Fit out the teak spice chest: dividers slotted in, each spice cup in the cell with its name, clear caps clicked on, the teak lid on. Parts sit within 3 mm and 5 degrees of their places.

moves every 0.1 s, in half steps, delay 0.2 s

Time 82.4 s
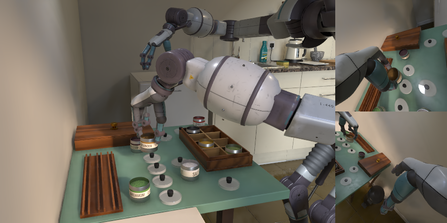C516 R490539578500600500417500444119t521486652i530630654m506630655e593500671 L486578451499600499580500439029t521477654i522409654m509446580e601552383

L581502575500504498500
L581500575500504498500
L583502575500504498500e516518502
L581502575502504500500e514518504
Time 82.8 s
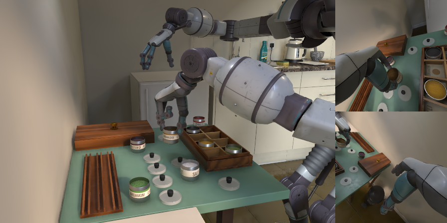C516 R490539578500600500417500444119t521486652i530630654m506630655e593500671 L504578467500600500578500437030t521477654i522409654m509445579e607557382

L579502573502504498500
L571504565500504498500
L557506555500504498500
L535510533
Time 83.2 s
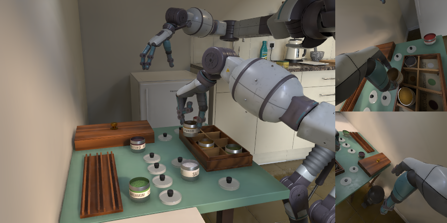C516 R490539578500600500417500444119t521486652i530630654m506630655e593500671 L521579483499600500576500435030t521477654i522409654m509444579e610561384

L514508514
hold
L500502500
hold
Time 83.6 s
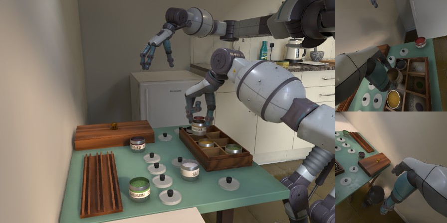C516 R490539578500600500417500444119t521486652i530630654m506630655e593500671 L528580489500600500575500434030t522477654i522409654m509444579e611564386

hold
hold
L500518496
L498538494
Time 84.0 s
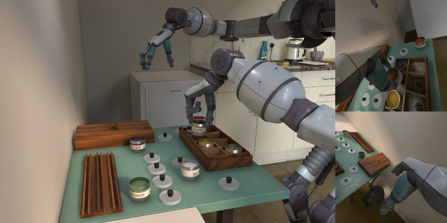C516 R490539578500600500417500444119t521486652i530630654m506630655e593500671 L528581489500600500575500434030t522477654i522409654m509444579e611565386

L500546496
L500544498t500492499i501508499
L500534500t500497500i500503500
L500520500t500501500i500499500
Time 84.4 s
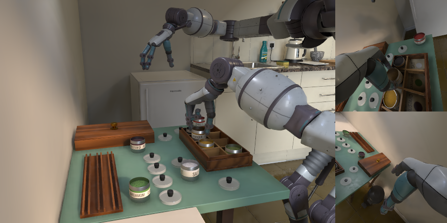C516 R490539578500600500417500444119t521486652i530630654m506630655e593500671 L528588488500600500575500434030t522477654i522409654m509444579e614567386

L500506500
Lt500501500i500499500
L500500500t500501500
Lt500504500i500498500
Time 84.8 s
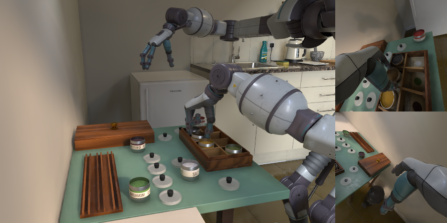C516 R490539578500600500417500444119t521486652i530630654m506630655e593500671 L528592488500600500575500434033t521478654i522407655m509444579e616568386

L500498500t500504500i500497500
Lt501504500
Lt501501500i500497500
hold
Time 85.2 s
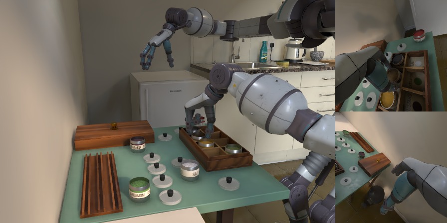C516 R490539578500600500417500444119t521486652i530630654m506630655e593500671 L528591488500600500575500434037t521482654i522405655m509444579e616568386

L498498500t500499500
L488480500
L472464498500498500500t499502500i499496499m500501502
L440468495500492500500t499503500i499496500m500501507
L412484493500486500500i500498500m500502509
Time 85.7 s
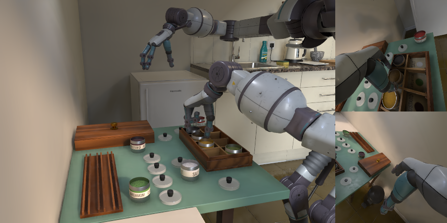C516 R490539578500600500417500444119t521486652i530630654m506630655e593500671 L526588488500600500575500434038t522482654i522403655m509445579e615568386

L396492492500486500500t500501500m500501509
L392496492500486500500m500500507
L394498492500486502500e445482537
L394500492500484502500e447480537
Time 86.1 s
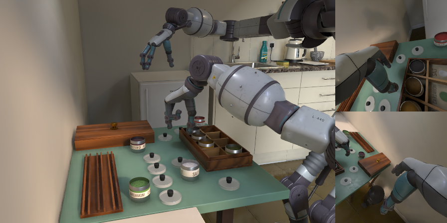C516 R490539578500600500417500444119t521486652i530630654m506630655e593500671 L507585487501600500581499441041t521485654i521400654m509447589e605565392

L394500492500484502500m500499501
L396502492500484504500
L410506493498488504500
L428512495498492502500
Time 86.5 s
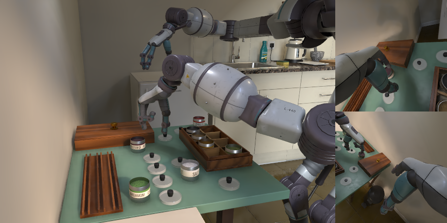C516 R490539578500600500417500444119t521486652i530630654m506630655e593500671 L484585485501600501587499451042t521485654i521400654m509446592e592560401

L458512497
L486512498500498504500
L498508498
hold
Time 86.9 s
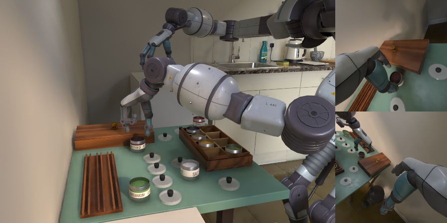C516 R490539578500600500417500444119t521486652i530630654m506630655e593500671 L471587484501600500589499455042t521485654i521400654m509445593e585557409

L500500500
hold
hold
hold
L500520500
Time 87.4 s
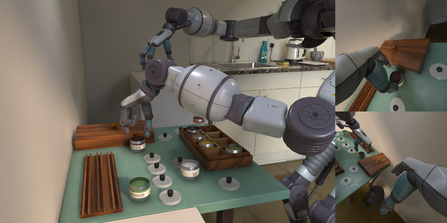C516 R490539578500600500417500444119t521486652i530630654m506630655e593500671 L471588484500600500590500456042t521485654i521400654m509445593e585558409

L500538500t500498500i500502500
L500538500t500495500i500505500
L500522500i500505500
L500510500t500496500i500505500
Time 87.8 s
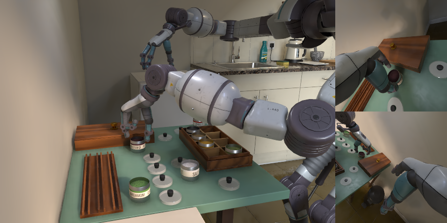C516 R490539578500600500417500444119t521486652i530630654m506630655e593500671 L471593484500600500590500456040t521484654i522401654m509445593e586560409

Lt500496500i500505500
Lt500496500i500505500
Lt500501499i500505500
Lt500497499i500503499
Lt501493499i501506499m500500497
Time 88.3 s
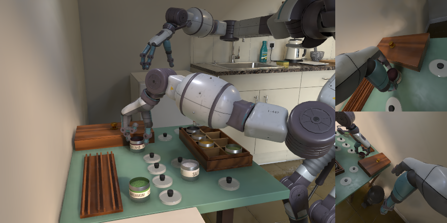C516 R490539578500600500417500444119t521486652i530630654m506630655e593500671 L471595484500600500590500455032t521479654i522408655m509445592e587561410

Lt501488499i501508499m500501496
Lm500500496
L500496500i501509499m500500496
L500474500i501510499m500500496
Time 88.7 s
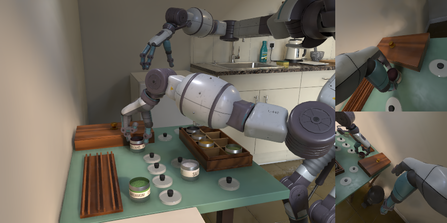C516 R490539578500600500417500444119t521486652i530630654m506630655e593500671 L471595484500600500590500456030t522478653i522409654m509446589e587561410

L502448500m500500496
L514426498t500490499m500500496e490472482
L534424497e498474472
L564442495500504500500m500500496
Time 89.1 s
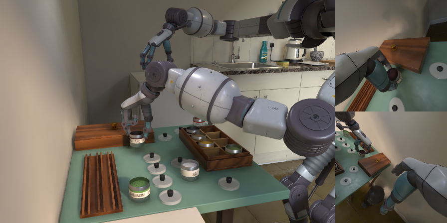C516 R490539578500600500417500444119t521486652i530630654m506630655e593500671 L472588484499600500590500456030t522478653i522409655m509446584e586559409

L588470491500510498500
L600490490500512498500
L602498490500512498500m500499498
L604502490500510498500
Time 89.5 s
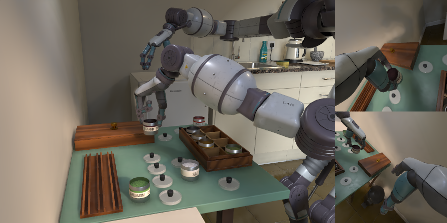C516 R490539578500600500417500444119t521486652i530630654m506630655e593500671 L486577482499600500588501452030t521478653i522409655m509445580e590557401

L604502490500510496500
L604502492500510496500e559506449
L604502492500510498500
L604502490500510498500
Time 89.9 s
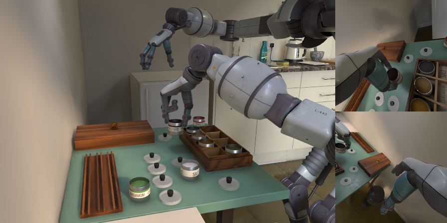C516 R490539578500600500417500444119t521486652i530630654m506630655e593500671 L509577480499600500584501445031t521478653i522409655m509444578e603561390

L604502490502512496500
L602504490500512496500
L600506490500512498500
L586510491500510498500
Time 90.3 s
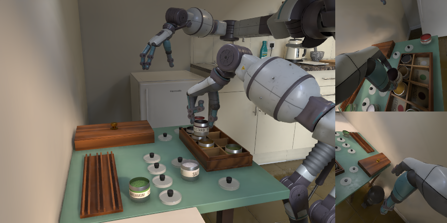C516 R490539578500600500417500444119t521486652i530630654m506630655e594500671 L531577478499600500579501439031t521478653i522409655m509444578e617562380

L568514495
L538516499
L514514500
L502508498500502498500
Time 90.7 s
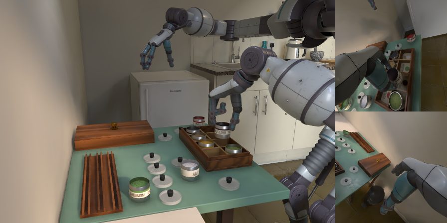C516 R490539578500600500417500444119t521486652i530630654m506630655e594500671 L548579476499600500576501435031t521478653i522409655m509444578e630562372

L500504500
hold
L500500500
hold
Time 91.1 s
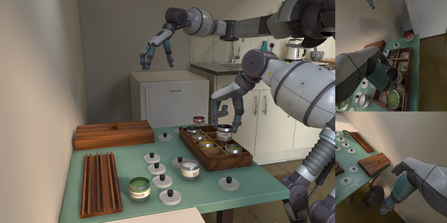C516 R490539578500600500417500444119t521486652i530630654m506630655e593500671 L549581476500600500575500434031t521478653i522409655m509444578e632562372

hold
hold
L502518498
L502536498502500500500
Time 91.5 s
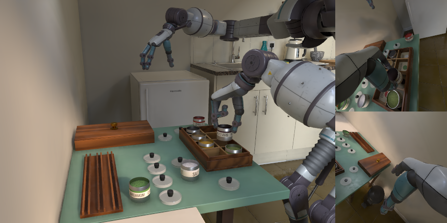C516 R490539578500600500417500444119t521486652i530630654m506630655e593500671 L549581476500600500575500434031t521478653i522409655m509444578e632562372

L502546498
L500542498t501493499i501508499
L500532500t500498500i500503500
L500518500t500501500i500499500
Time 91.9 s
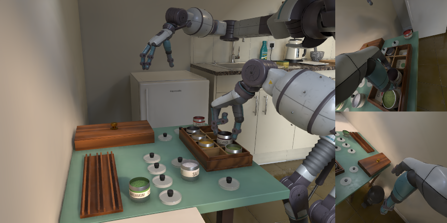C516 R490539578500600500417500444119t521486652i530630654m506630655e593500671 L549588476500600501575500434031t521478653i522409655m509444578e636564372

hold
L500502500t500501500i500499500
L500500500t500501500
L500498500t500503500i500497500
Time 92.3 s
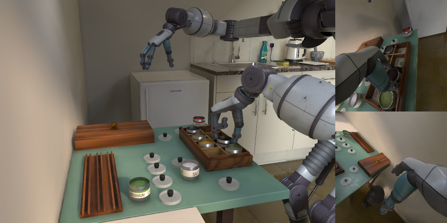C516 R490539578500600500417500444119t521486652i530630654m506630655e593500671 L549591476500600501575500434033t521479653i522407655m509444578e638565372

Lt500504500
L500498500t500502500i500497500m500501502
Lt500499500m500501507
Lt500499500m500501510
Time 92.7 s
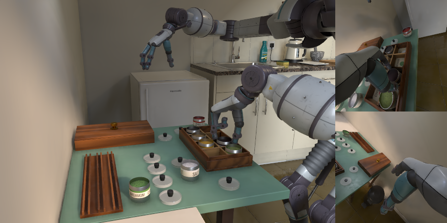C516 R490539578500600500417500444119t521486652i530630654m506630655e593500671 L549591476500600501575501434037t521482653i521404655m509445578e637565372

L498496498t500499500m500501509
L494480492m499500507
L484464482t500501500i500499500
L465468457500498500500t500503500i500497500m500499503
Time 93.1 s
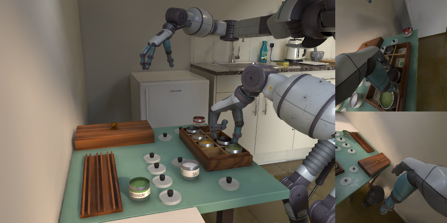C516 R490539578500600500417500444119t521486652i530630654m506630655e593500671 L549590476500600501575501434036t521481653i521403655m509446589e637565372

L445484433500494500500
L435494421500494500500
L433496421500496500500
L435500421500496500500e494472482
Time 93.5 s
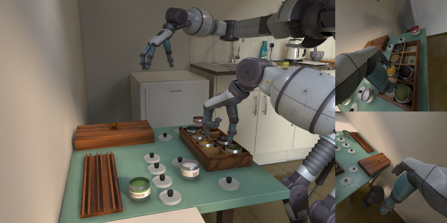C516 R490539578500600500417500444119t521486652i530630654m506630655e593500671 L540585465500600501577501436040t521483653i521401655m509445593e636560369

L435500421500494500500
L435500421498494500500
L437502425498494500500
L445506435
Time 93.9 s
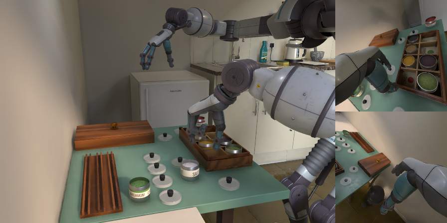C516 R490539578500600500417500444119t521486652i530630654m506630655e593500671 L526585448500600501579500439040t521484653i521400655m509445593e635555365

L457510449500496502500
L476512470
L494512490
L500506500
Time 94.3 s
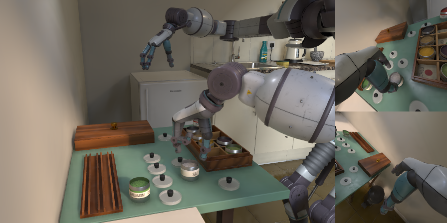C516 R490539578500600500417500444119t521486652i530630654m506630655e593500671 L515587435500600501581500441040t521484653i521400655m509445593e632552365

L500502502
hold
hold
hold
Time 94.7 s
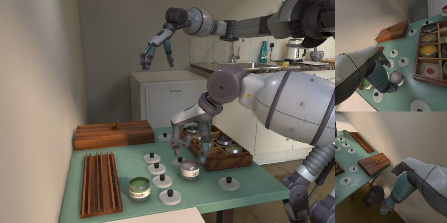C516 R490539578500600500417500444119t521486652i530630654m506630655e593500671 L515588434500600500581500441040t521484653i521400655m509445593e632553365

L500518500
L500536502t500498500i500502500
L500536502t500494500i500505500
L500524500
Lt500495500i500506500
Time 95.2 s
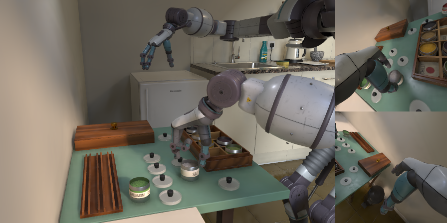C516 R490539578500600500417500444119t521486652i530630654m506630655e593500671 L515592434500600500581500441040t521483653i521401655m509445593e633554365

Lt500502500i500506500
Li500507500
L500500500t501497499i501504499
Lt501490499i501505499m500500497
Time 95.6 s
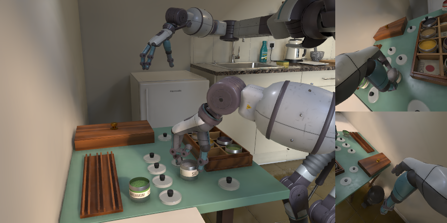C516 R490539578500600500417500444119t521486652i530630654m506630655e593500671 L515595434500600500581500441032t521479653i521407655m509445593e634555366

Lt501486498i501507498m500501496
Li501508499m500501496
Lt500489499i501510499m500500496
L500496500i501511498m500500496
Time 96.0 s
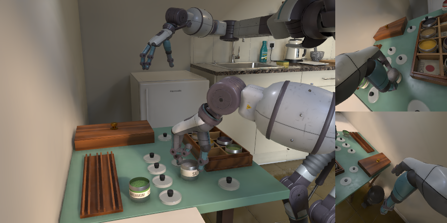C516 R490539578500600500417500444119t521486652i530630654m506630655e593500671 L515595434500600500581500441030t522478653i522409655m509446590e634555366

L500474500m500500496
L500448502
L506432520m500500496
L515432544
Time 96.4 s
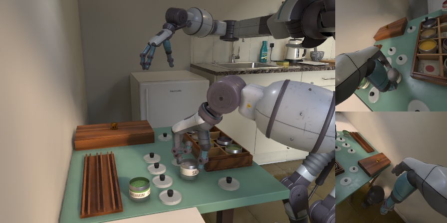C516 R490539578500600500417500444119t521486652i530630654m506630655e593500671 L515593434500600500581500441030t521478653i522409655m509446585e633555366

L523452568m500500496
L531478586500498498500e476510518
L532494597500496498500m500499498e474518526
L532496597500496500500
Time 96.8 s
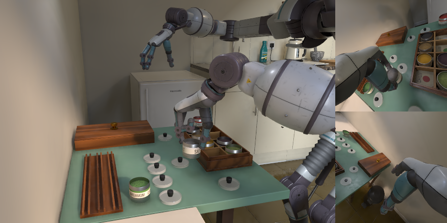C516 R490539578500600500417500444119t521486652i530630654m506630655e593500671 L518580443499600500581501441030t521478653i522409654m509446581e629553366

L534500597500496500500
L534500597
L532500599500498500500
L532500599500498500500
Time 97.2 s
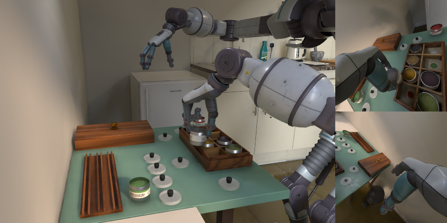C516 R490539578500600500417500444119t521486652i530630654m506630655e593500671 L525579464500600500583500444030t521478653i522409654m509445579e623558373

L532500599500498500500
L534500597500496500500
L534500597
L533500595500498500500
